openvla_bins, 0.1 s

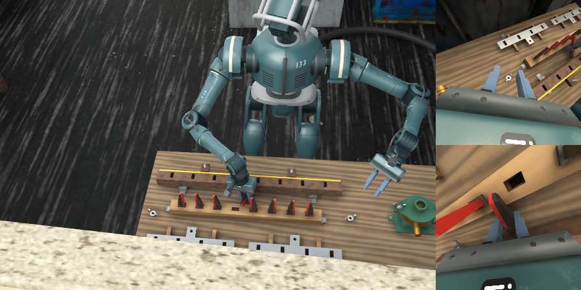R 116 216 1804, 23 68 69, -89 -14 43, 25. L 550 160 1595, -48 83 28, -66 -55 50, 35. Base. Camera 1589, -7 -62 -78

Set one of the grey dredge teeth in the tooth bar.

127 125 123 114 125 127 3 128 128 128 128 128 128 82 128 128 128
